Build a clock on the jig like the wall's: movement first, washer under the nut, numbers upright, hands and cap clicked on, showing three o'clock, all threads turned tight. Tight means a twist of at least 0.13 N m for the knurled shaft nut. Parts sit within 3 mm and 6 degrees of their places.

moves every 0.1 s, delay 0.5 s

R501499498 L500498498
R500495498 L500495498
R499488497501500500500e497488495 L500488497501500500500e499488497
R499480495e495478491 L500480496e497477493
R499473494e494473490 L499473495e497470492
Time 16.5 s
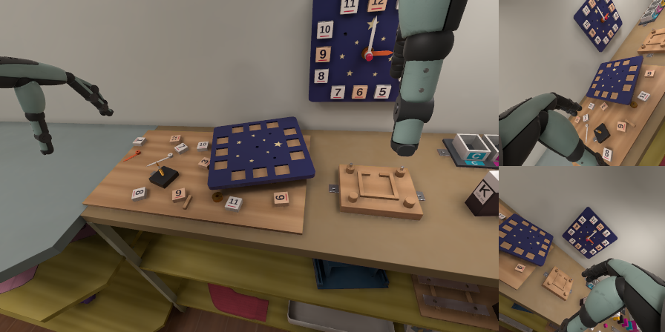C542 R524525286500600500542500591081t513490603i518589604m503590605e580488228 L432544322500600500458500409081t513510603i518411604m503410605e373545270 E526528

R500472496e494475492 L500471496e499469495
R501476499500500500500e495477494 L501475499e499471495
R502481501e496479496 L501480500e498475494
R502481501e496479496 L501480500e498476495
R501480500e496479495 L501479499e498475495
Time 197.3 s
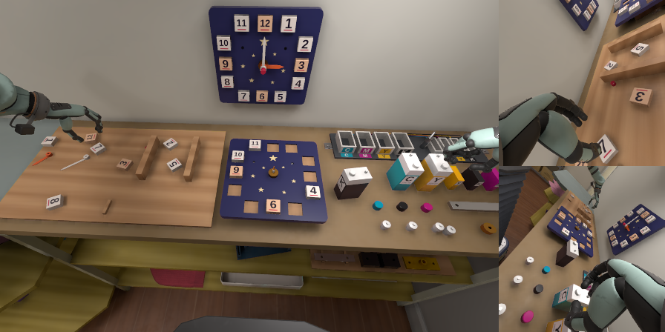C552 R608600322500600500411500545013t514522591i515557591m505537562e632536244 L389619365500600500435500424038t513486604i518436605m504435605e383557279 E503544

L500498499
hold
L498503501
L494513504e514520511
L493519504
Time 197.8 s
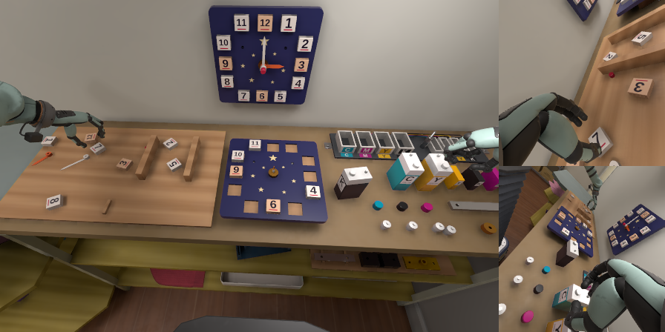C552 R608600322500600500411500545013t514522591i515557591m505537562e632536244 L388624365500600500437500422038t513486604i518436605m504435605e384561280 E503544

L496519501
L500511499
L501503498
hold
hold
hold
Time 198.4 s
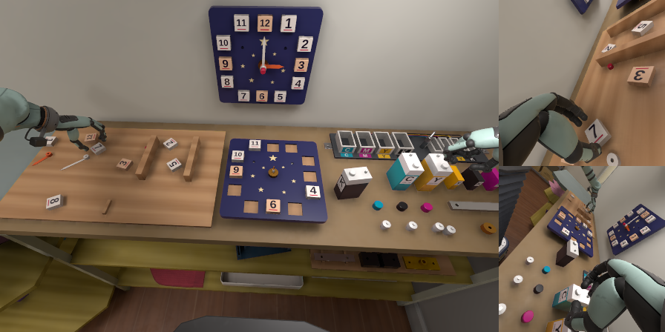C552 R608600322500600500411500545013t514522591i515557591m505537562e632536244 L386630367500600500437500422038t513486604i518436605m504435605e388567283 E503544

hold
hold
L501498499
hold
L501498498
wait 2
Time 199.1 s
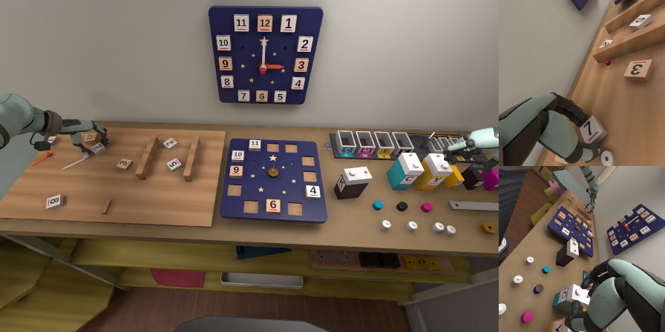C552 R608600322500600500411500545013t514522591i515557591m505537562e632536244 L386633367500600500437500422038t513486604i518436605m504435605e389569284 E503544

Lt500497500i500503500m500503500
Lt500495500i500505500m500505500
Lm500505500
Lt500496500i500505500m500505500
Lt500499500i500505500m500505500
Lt500501500i500501500m500501500
Lt500494499i500502499m500501499
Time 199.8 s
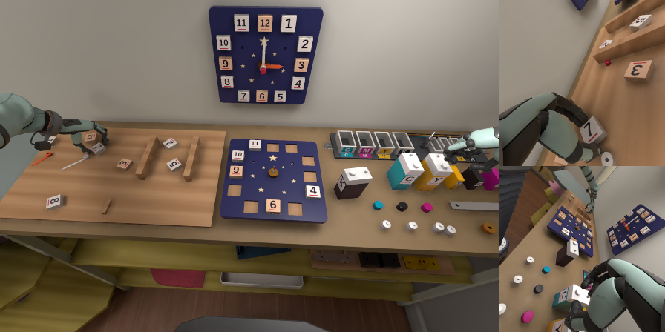C552 R608600322500600500411500545013t514522591i515557591m505537562e632536244 L386632367500600500437500422038t513486604i518436605m504436605e389569283 E503544

Lt501488498i499505499m500502499
L501497499t501485497i499507498m500504498
L502486498
L504475497500498500500t501487497i500509498m500506498
L516470491500496500500
L530470484500494500500
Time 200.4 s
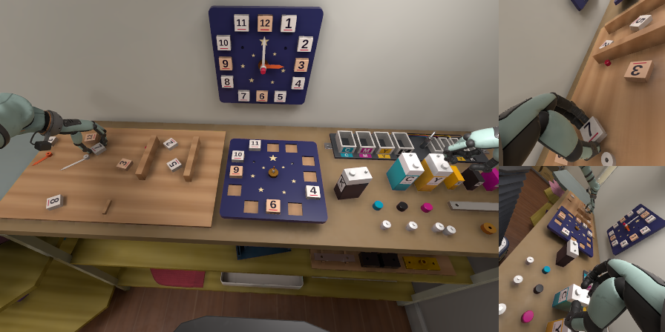C552 R608600322500600500411500545013t514522591i515557591m505537562e632536244 L386632367500600500437500422030t513483604i518441605m504441606e389569284 E503544

L540477479500493500500m500505499
L546485477500493499500
L548492476500493499500e493477490
L548496476500493499500
L549497477500493499500
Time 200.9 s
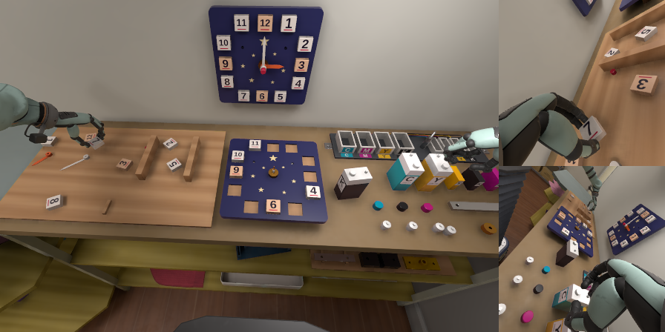C552 R608600322500600500411500545013t514522591i515557591m505537562e632536243 L389624366499600500439500420027t513481604i518442605m503441605e383563278 E503544

L549498476500493499500
L548498476500493499500
L548499476500493499500
L548499477500492499500
L548499477499492499500
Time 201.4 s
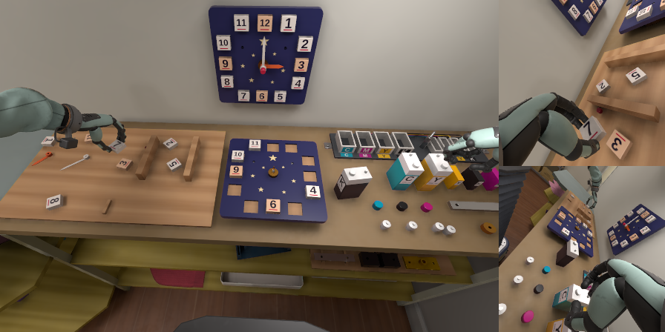C552 R608600322500600500411500545013t514522591i515557591m505537562e631536244 L413617354499600500451500413027t513481604i518442605m503441605e376549270 E503544

L547498477499493499500
L547498477500493499500
L548499477500493500500
L548499476500492500500e532513532
L547499476500492500500
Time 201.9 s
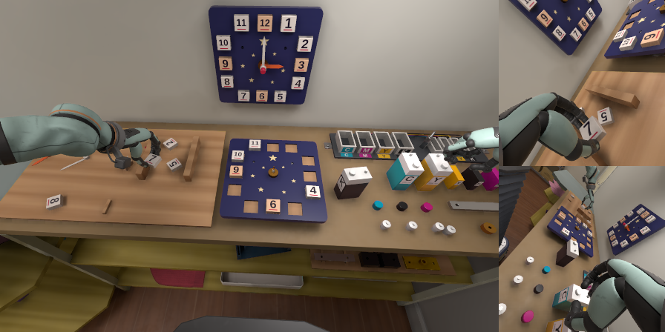C552 R608600322500600500411500545013t514522591i515557591m505537562e631536244 L440617342499600501463501407027t513481604i518442605m503441605e378549273 E503544

L547498477500493500500
L547498477499493499500
L545499477499493499500
L542499479500493500500
L536499482501494500500
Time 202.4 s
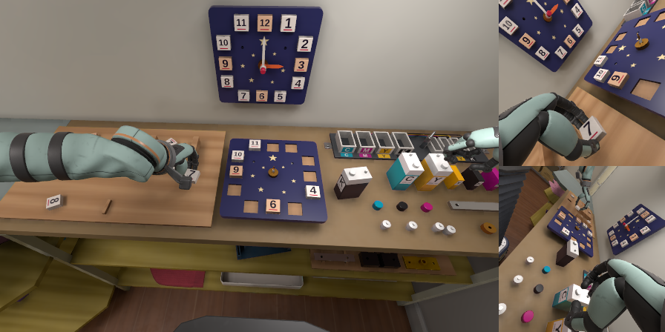C552 R608600322500600500411500545013t514522591i515557591m505537562e631536244 L466617329500600500476500403027t513481604i518442605m503441605e390557287 E503544

L524504487500496500500
L513509491t500486497
L505506496500499499500
hold
L499499499
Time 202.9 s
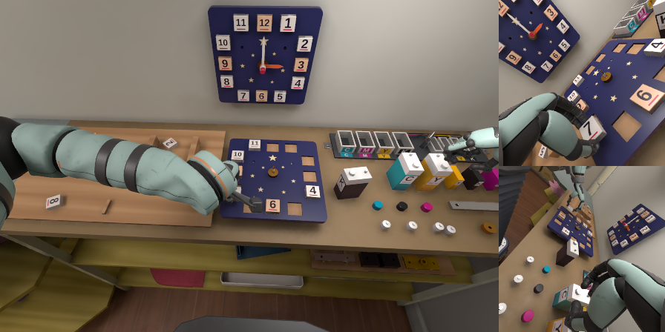C552 R608600322500600500411500545013t514522591i515557591m505537562e631536244 L492617317500600500490500401027t513481604i518442605m503441605e415563302 E503544

hold
hold
hold
L498499499
hold
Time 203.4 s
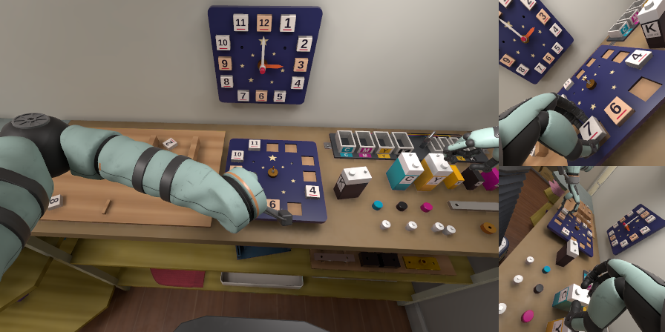C552 R608600322500600500411500545013t514522591i515557591m505537562e631536244 L499620313500600500494500400027t512481604i518442605m503441605e425565305 E503544

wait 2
L499500499
L498502499501499500500
L498503498
L499503498
L500503499
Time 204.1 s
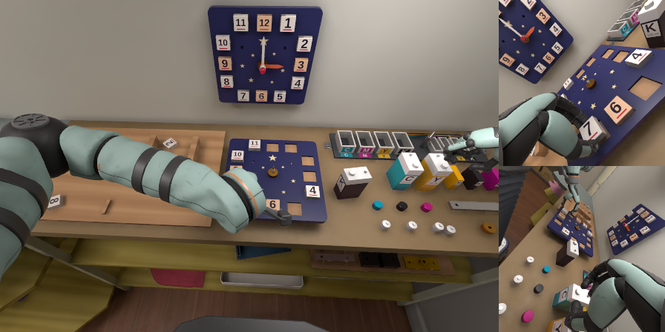C552 R608600322500600500411500545013t514522591i515557591m505537562e631536244 L499620313500600500494500400027t512481604i518442605m503441605e425566304 E503544

L499503499
hold
L499498499
hold
hold
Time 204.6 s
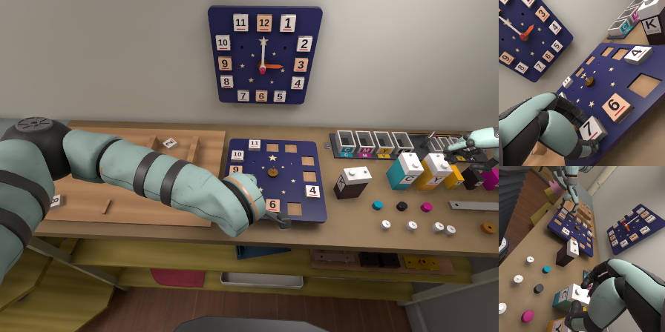C552 R608600322500600500411500545013t514522591i515557591m505537562e631536244 L499622313500600501495501400027t512481604i518442605m503441605e425567304 E503544

Lt501490498i500507499m500504499
Lt500497500i500502500m500501500
Lt500501500i500499500m500499500
Lt500501500i500499500m500499500
Lt500502500i500498500m500498500
Lt500502500i500498500m500497500
Lt500504500i500496500m500496500
Lt500503500m500496500
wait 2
L499497500
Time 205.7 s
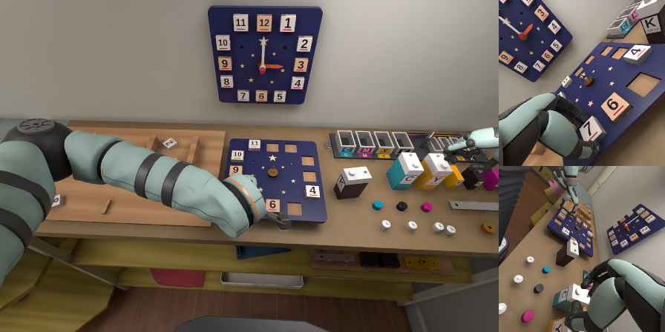C552 R608600322500600500411500545013t514522591i515557591m505537562e631536244 L499623313500600501495501400031t512483605i518440606m503439606e425567304 E503544

L497487500
L493477502500499500500
L479474509500498500500
L465477517500498500500
L456484521500498500500
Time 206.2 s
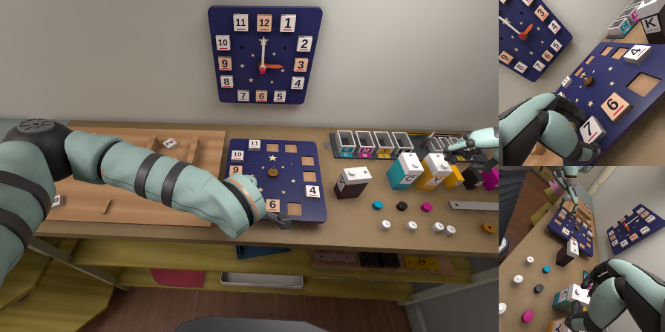C552 R608600322500600500411500545013t514522591i515557591m505537562e631536244 L499623313500600501495501400038t512486605i518436606m503435606e425567304 E503544

L452491523500497500500
L451495524500497500500
L452497524500497500500
L452498524500497501500
L452498524500497501500
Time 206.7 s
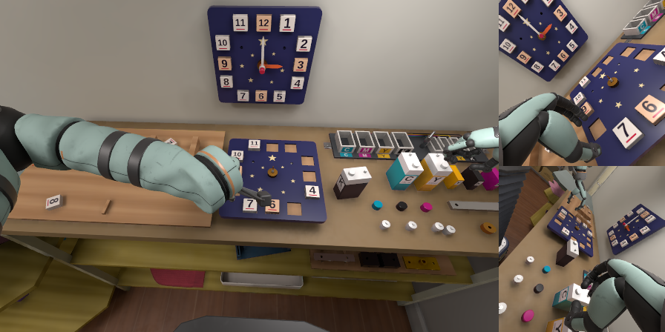C552 R608600322500600500411500545013t514522591i515557591m505537562e631536244 L488612319500600501497501400038t512486605i518436606m503435606e415560303 E503544

L452499524500497500500e474491476
L452499524501497500500e479490478
L452499524501497500500
L452498524500497500500
L452499524500497500500
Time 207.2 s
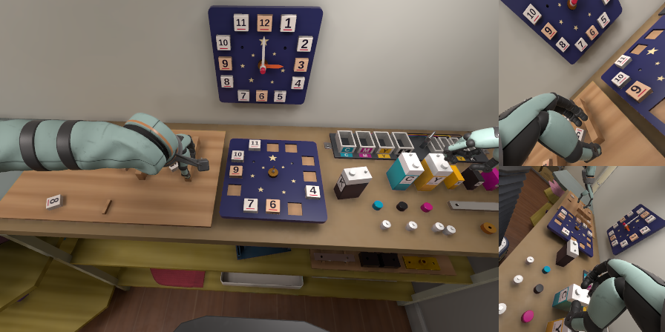C552 R608600322500600500411500545013t514522591i515557591m505537562e631536244 L462611333500600500502500400038t512486605i518436606m503435606e393555290 E503544

L452499524500497500500
L452499524500497500500
L453498524501497500500
L452498524501497501500
L452499524
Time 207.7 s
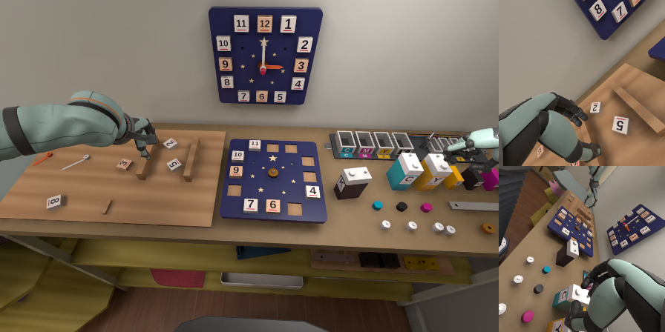C552 R608600322500600500411500545013t514522591i515557591m505537562e631536244 L436611347500600500508500400038t512486605i518436606m503435606e381551278 E503544

L453499524501497500500
L453500524501497500500
L453504523500497501500
L455508522500497501500
L462514520
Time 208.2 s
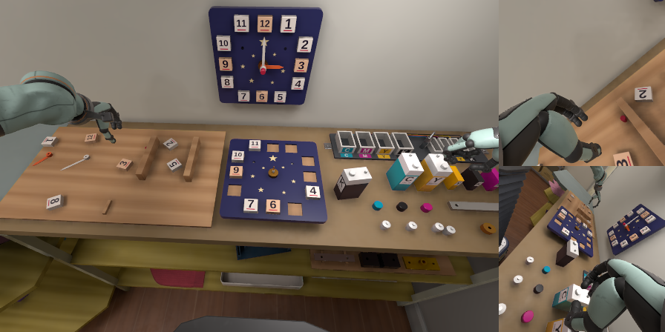C552 R608600322500600500411500545013t514522591i515557591m505537562e631536244 L409611361500600500513500401038t512486605i518436606m503435606e378550273 E503544

L470520516501498500500
L483523509
L494522502500499501500
L499513499500499501500
hold
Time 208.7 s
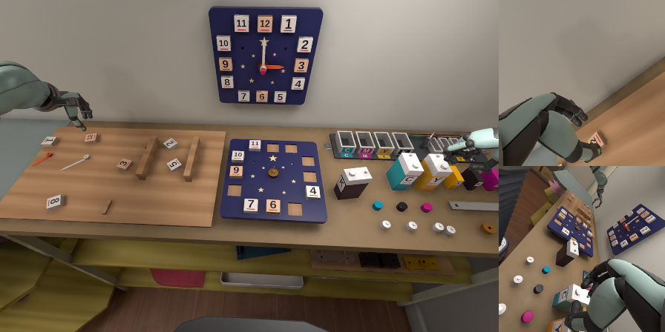C552 R608600322500600500411500545013t514522591i515557591m505537562e632536244 L384614374500600500518500402038t512486605i518436606m503435606e381554277 E503544

L502499499
hold
hold
hold
L501498499
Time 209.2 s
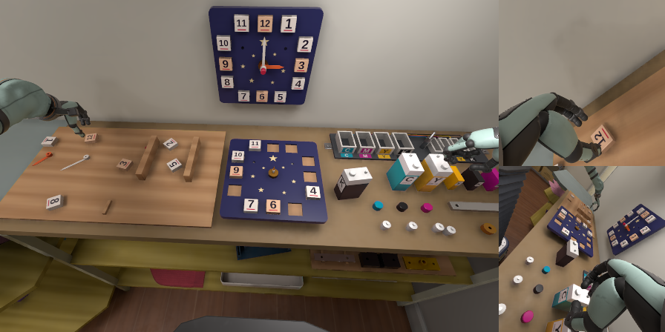C552 R608600322500600500411500545013t514522591i515557591m505537562e632536244 L377624377500600500520500402038t512486605i518436606m503435606e387563283 E503544

L502498499e502497503
hold
hold
hold
L499509498
L498519498
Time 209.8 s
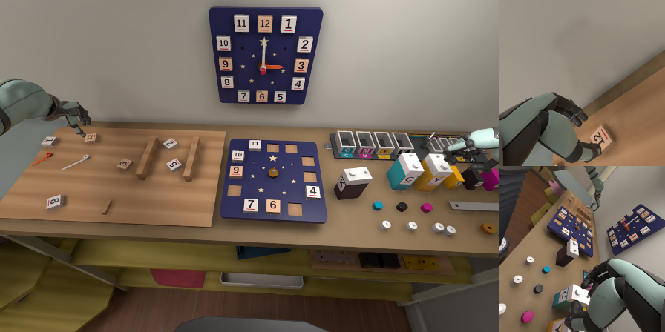C552 R608600322500600500411500545013t514522591i515557591m505537562e632536244 L377624378500600500520500402038t512486605i518436606m503435606e387563283 E503544

L499519499
L500514499
L501507499
hold
hold
